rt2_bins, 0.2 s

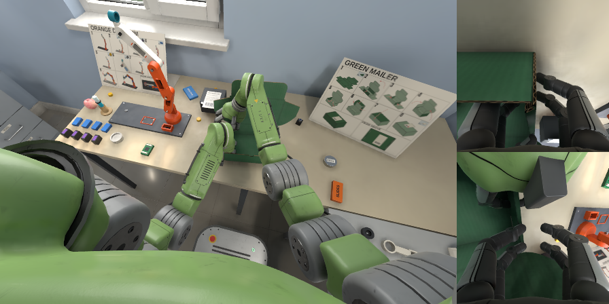R 562 150 103, 0 40 -92, -12 91 39, 23, tips 18 -18 146, 18 21 146, -18 20 146, -18 -20 147. L 498 128 26, 37 4 -93, -11 99 0, 5, tips 18 10 143, 18 -12 143, -18 -10 143, -18 10 143. Base. Camera 93 16 727, 48 12 -87, 24 -97 0

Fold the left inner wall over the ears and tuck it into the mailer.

0 128 127 125 128 128 128 187 128 127 128 128 128 128 128 128 128 128 127 128 128 128 128 128 128 128 255 128 128 128 128 128 128 128 127 129 128 128 128 128 128 128
